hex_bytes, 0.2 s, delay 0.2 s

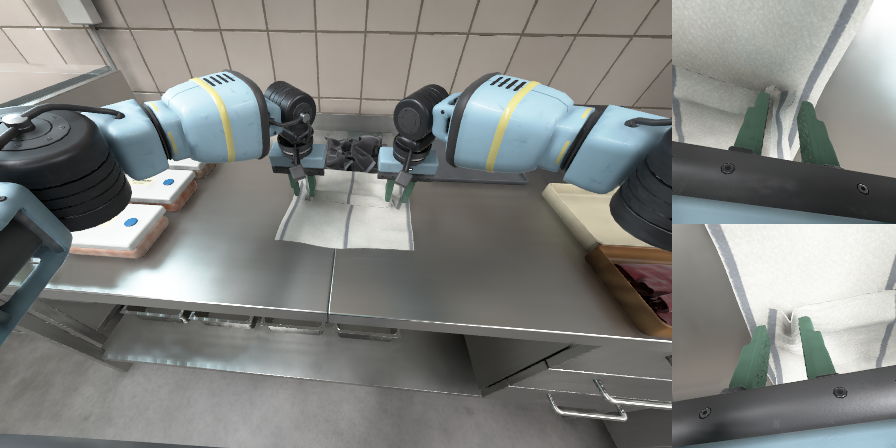R 143 369 449, 0 99 16, -100 -1 9, 28. L -76 372 474, 2 99 15, -99 1 11, 28. Base. Head 3 46. Camera 404, 0 72 70, 100 0 0

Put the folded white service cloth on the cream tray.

8017F3720800800800BDD80081271F800800800B85800800800800800
